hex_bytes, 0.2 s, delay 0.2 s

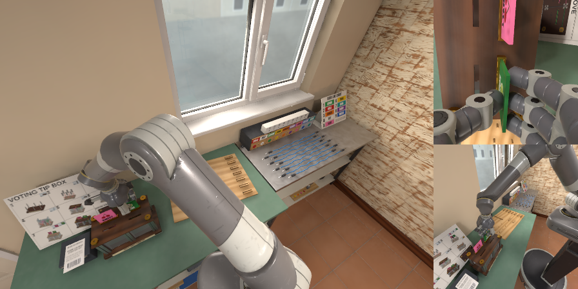R -408 734 367, -6 99 12, -46 -13 88, 0, tips 0 -13 175, 30 10 178, 0 9 178, -30 9 178. Base. Camera 964, 0 70 71, 100 0 0

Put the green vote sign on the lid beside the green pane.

8048017FF800800800E8A8007BB80080083A8008008477FF8008537FF800800800
